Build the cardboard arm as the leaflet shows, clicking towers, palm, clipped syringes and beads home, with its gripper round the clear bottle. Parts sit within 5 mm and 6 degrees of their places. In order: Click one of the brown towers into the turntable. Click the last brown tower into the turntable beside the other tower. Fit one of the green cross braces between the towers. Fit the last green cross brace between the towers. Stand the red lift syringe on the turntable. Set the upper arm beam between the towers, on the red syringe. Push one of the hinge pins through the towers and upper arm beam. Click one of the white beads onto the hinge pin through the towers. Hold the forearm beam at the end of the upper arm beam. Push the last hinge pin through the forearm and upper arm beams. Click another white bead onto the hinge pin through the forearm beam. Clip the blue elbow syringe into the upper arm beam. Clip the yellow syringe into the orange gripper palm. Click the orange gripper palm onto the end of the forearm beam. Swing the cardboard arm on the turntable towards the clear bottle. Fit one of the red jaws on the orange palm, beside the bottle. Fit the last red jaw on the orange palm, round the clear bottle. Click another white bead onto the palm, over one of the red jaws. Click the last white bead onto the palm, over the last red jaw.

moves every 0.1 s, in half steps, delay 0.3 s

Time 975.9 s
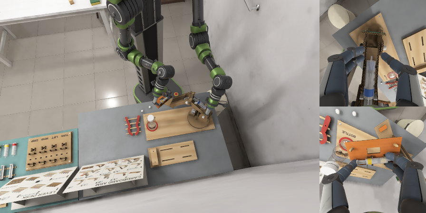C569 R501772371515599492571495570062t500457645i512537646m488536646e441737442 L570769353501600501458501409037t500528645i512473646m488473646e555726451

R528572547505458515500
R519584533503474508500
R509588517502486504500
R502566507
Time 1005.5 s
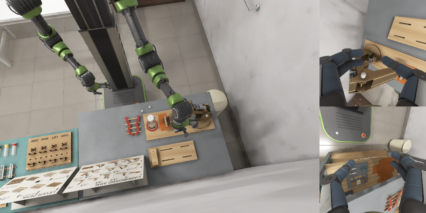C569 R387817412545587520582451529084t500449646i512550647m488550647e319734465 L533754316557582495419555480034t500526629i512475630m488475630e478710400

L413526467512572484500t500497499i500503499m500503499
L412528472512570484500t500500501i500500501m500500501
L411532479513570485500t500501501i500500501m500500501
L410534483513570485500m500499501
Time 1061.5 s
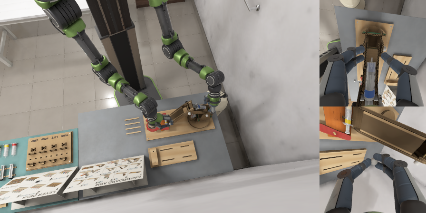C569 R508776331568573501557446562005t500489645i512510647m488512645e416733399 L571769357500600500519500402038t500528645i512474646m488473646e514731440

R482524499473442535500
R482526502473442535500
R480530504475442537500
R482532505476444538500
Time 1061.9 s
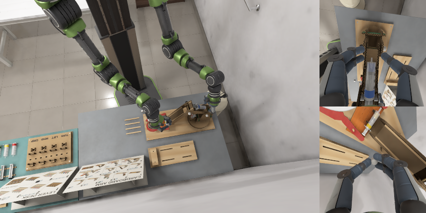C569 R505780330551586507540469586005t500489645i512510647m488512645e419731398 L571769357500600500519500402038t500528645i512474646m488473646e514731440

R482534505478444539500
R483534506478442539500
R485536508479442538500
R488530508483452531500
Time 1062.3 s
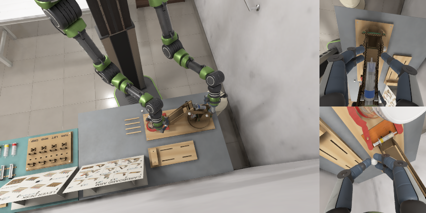C569 R502785330528596508513488598005t500489645i512510647m488512645e421731398 L571769357500600500519500402038t500528645i512474646m488473646e514731440

R490518505
R494508503496488507500
hold
hold
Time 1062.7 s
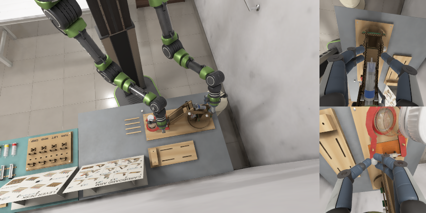C569 R499791331507600502485499599005t500489645i512510647m488512645e423730398 L571769357500600500519500402038t500528645i512474646m488473646e514731440

R497498503500500500500
hold
hold
hold
hold
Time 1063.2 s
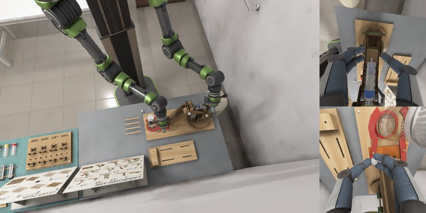C569 R499792332504600501480500598005t500489645i512510647m488512645e423730399 L571769357500600500519500402038t500528645i512474646m488473646e514731440

hold
R497498500
R494498500 L496498502
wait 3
R499498501
hold
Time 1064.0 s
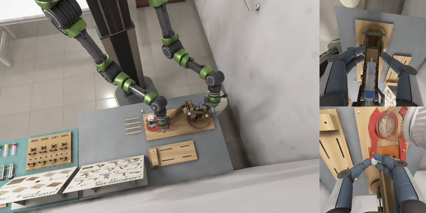C569 R499792331503600501480500598005t500489645i512510647m488512645e423730399 L571769357500600500519500402038t500528645i512474646m488473646e514731440

L497500500
L497514500500498500500
L496528499
L496532499
L496524499
L497516500
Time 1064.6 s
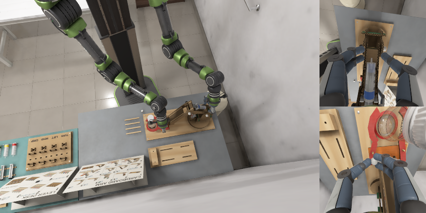C569 R499792332503600501480500598005t500489645i512510647m488512645e423730399 L571771357499600500519500402038t500528645i512474646m488473646e514731440

L497512500
L499508501
hold
Lm500500501
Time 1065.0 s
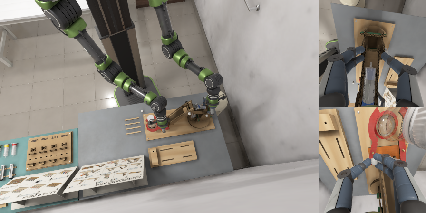C569 R499792332504600501480500598005t500489645i512510647m488512645e423730399 L571775356500600500520500402038t500528645i512473646m488473646e513732440

Li500499501
hold
hold
R497514497
R494528495
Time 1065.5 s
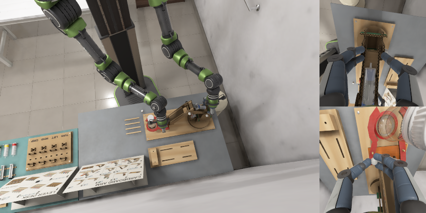C569 R499792332504600501480500598005t500489645i512510647m488512645e423730399 L571775356500600500520501402038t500528645i512473646m488473646e514732440

R494536495
R496532496
R499520499
Li500498501
hold
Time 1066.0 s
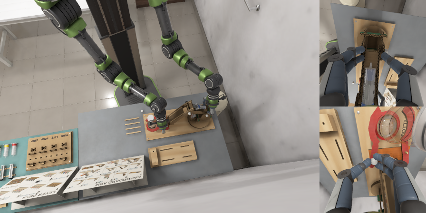C569 R498796331503600501480500598005t500489645i512510647m488512645e423730398 L571775356499600501520501402038t500528645i512473646m488473646e514731440

hold
L497506503
hold
Lm500500501
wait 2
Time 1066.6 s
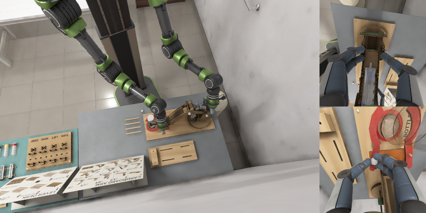C569 R498798331504600501480500598005t500489645i512510647m488512645e423730398 L571775356500600501520501402038t500528645i512473647m488473647e514732440

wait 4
R500502500 Lm500499500
R499506501
R499510501
R499510501 Li500497500
hold
Li500497501
hold
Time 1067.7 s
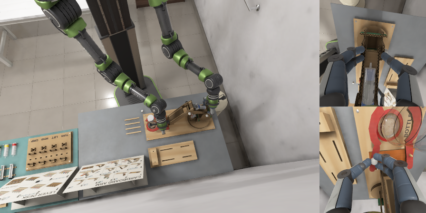C569 R498799331503600501480500598005t500489645i512510647m488512645e424730398 L571775356500600501520501402038t500528645i512473647m488473646e514732440

L497504503
Lm500500501
hold
hold
R499504501
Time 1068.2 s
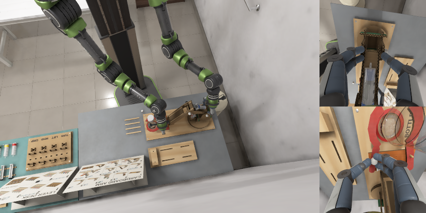C569 R498800331504600501480500598005t500489645i512510646m488512645e424730398 L571775356500600500520501402038t500528645i512473647m488473647e514732440

R499508501
hold
hold
hold
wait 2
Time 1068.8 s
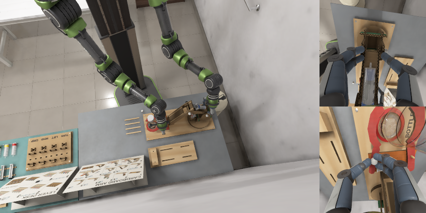C569 R498801331504600501480500598005t500489645i512510646m488512645e424730398 L571775356500600500519501402038t500528645i512473647m488473647e514732440

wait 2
Rt500504499i500495498m500497499
Rt500500499i500499500m500499500
Rt500499500i500502500m500502500
Rt500498500i500503500m500503500
Rt500497500i500504500m500504500
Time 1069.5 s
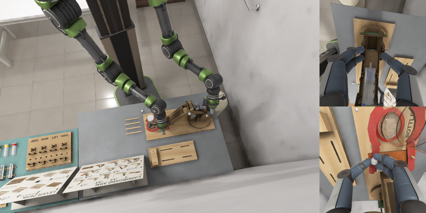C569 R498801331504600501480500598005t500489645i512510647m488512646e424730398 L571775356500600500519501402038t500528645i512473647m488473647e514732440

Rt500493500i500508500m500507500
hold
Ri500504500m500502501
Rm500500501
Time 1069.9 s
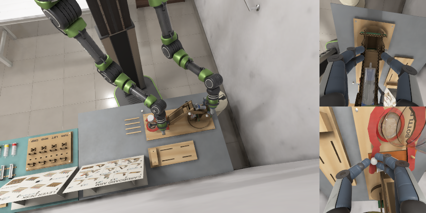C569 R498801331504600501480500598014t500484645i512515647m488516646e424730398 L571775356500600500519501402038t500528645i512473647m488473647e514732440

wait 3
Lm500501501
hold
R499492501
R499478501
R498470509 Li500498501
R495474520
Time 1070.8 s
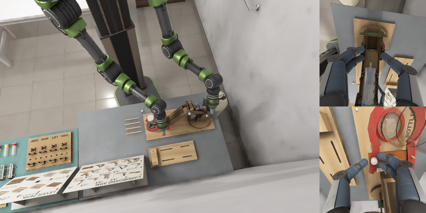C569 R498801331504600501480500598022t500480645i512519647m488519647e424730398 L571775356500600500519501402038t500528645i512473647m488473647e514732440

R493486529
R493498531
R494506524
R497512516
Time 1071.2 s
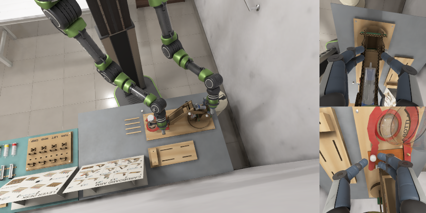C569 R498797332504600501480500598022t500480645i512519647m488519647e422731400 L571775356499600501519501402038t500528645i512473647m488473647e514731440

R499512507 Lm500499500
hold
hold
Rt500499501
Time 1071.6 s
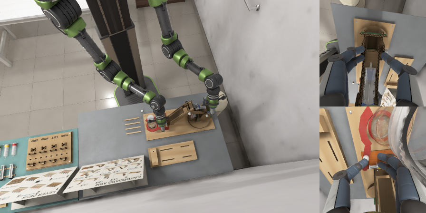C569 R497798336504600501480500598022t500480645i512519647m488519647e421732401 L571775356500600500519501402038t500528645i512473647m488473647e514731440

Li500498500
hold
Rt500498501
R499504501
R499506501 Li500499501
hold
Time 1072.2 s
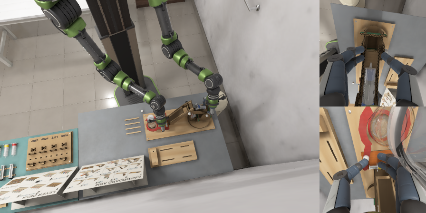C569 R497798336504600501480500598022t500480645i512519647m488519647e421732401 L571775356500600500519500402038t500528645i512473646m488473647e514731440

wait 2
R496488502t500496501i500502500m500502500
R495472506
R496458526500504503500t500496501
R493452553500508506500t500499500
R486452584500514508500t500501499
R477454603500520508500
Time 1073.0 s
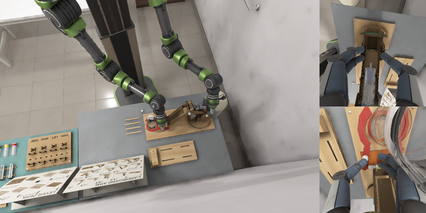C569 R497796337504600501480500598026t500477646i512520647m488520647e420732402 L571775356500600501520501402038t500528645i512473647m488473647e514732440

R467458611502526507500
R454466610502532504500
R438480601503538503500
R422498589501542501500 Li500499500m500499500
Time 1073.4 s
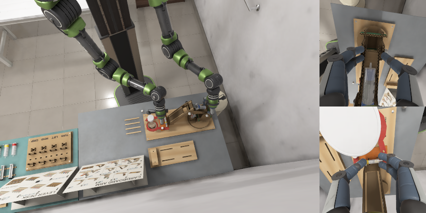C569 R494788350500600500489500599026t500478646i512521647m488521647e415735409 L571775356500600501520501402038t500528645i512473647m488473647e514732440

R410528569501548501500
R405556551501552501500
R408582530501554499500
R413596513500552500500
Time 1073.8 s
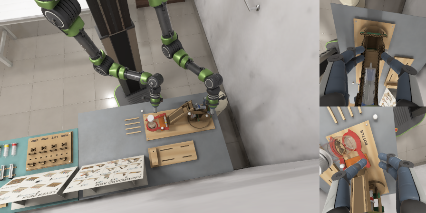C569 R484785367499600501511499599026t500478645i512521647m488521647e405738417 L571775356500600501520501402038t500528645i512473646m488473646e514731440

R416604497497552500500
R422598488496550502500
R441570490496536502500 Li500500501
hold
